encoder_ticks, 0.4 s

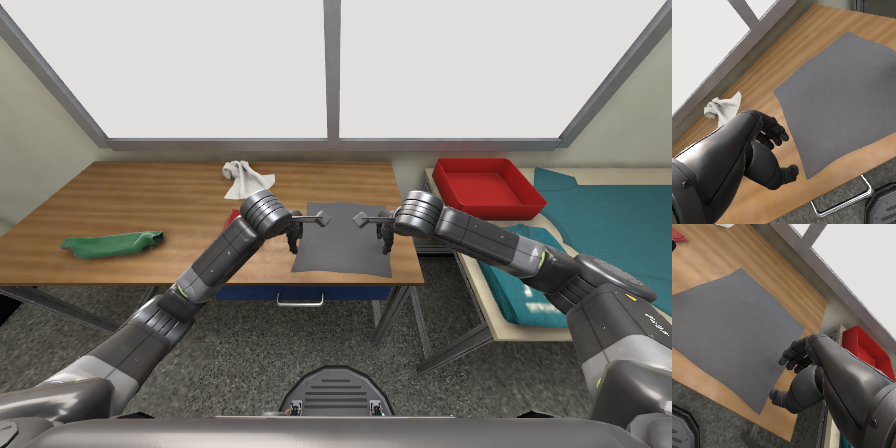R joints 55 41 -66 118 37 -88 65, 440 -132 943, -9 0 -100, 100 4 -9, 40, tips 15 20 124, 21 74 125, 4 75 125, -13 75 122, -27 77 109. L joints 36 23 -40 116 21 -102 45, 442 109 943, -9 0 -100, -100 3 9, 40, tips 15 -20 124, 21 -75 125, 4 -75 125, -12 -75 122, -28 -77 109. Torso joints 356. Base. Head 0 49. Camera 73 0 1445, 65 0 -76, 0 -100 0
2676,2511,1302,3392,2473,1046,2782,40,15,20,124,21,74,125,4,75,125,-13,75,122,-27,77,109,2452,2310,1588,3373,2282,887,2562,40,15,-20,124,21,-75,125,4,-75,125,-12,-75,122,-28,-77,109,356,0,0,2048,2047,2601

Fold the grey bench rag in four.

2636,2525,1286,3415,2432,1063,2802,40,15,19,124,21,74,125,4,75,125,-13,75,122,-27,77,109,2413,2318,1571,3381,2254,917,2574,41,15,-19,124,21,-75,125,4,-75,126,-12,-75,122,-28,-77,109,355,0,0,2048,2047,2601
